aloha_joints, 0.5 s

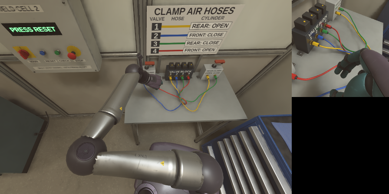R joints -98 74 -87 102 46 57 88, 479 252 172, 34 18 -92, 30 -95 -7, 30, tips 15 24 124, 24 69 125, 6 70 125, -10 40 66, -21 39 60. Torso joints 741. Base. Camera 7 174 762, 52 13 -84, 25 -97 0
[-1.708, 1.298, -1.525, 1.776, 0.804, 0.992, 1.539, 0.32, 0.015, 0.024, 0.124, 0.024, 0.069, 0.125, 0.006, 0.070, 0.125, -0.010, 0.040, 0.066, -0.021, 0.039, 0.060, 0.741, 0.000, 0.000, 0.000]

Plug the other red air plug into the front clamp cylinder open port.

[-1.722, 1.298, -1.531, 1.792, 0.803, 0.986, 1.540, 0.32, 0.016, 0.024, 0.124, 0.024, 0.069, 0.125, 0.006, 0.070, 0.125, -0.010, 0.040, 0.066, -0.021, 0.039, 0.060, 0.741, 0.000, 0.000, 0.000]
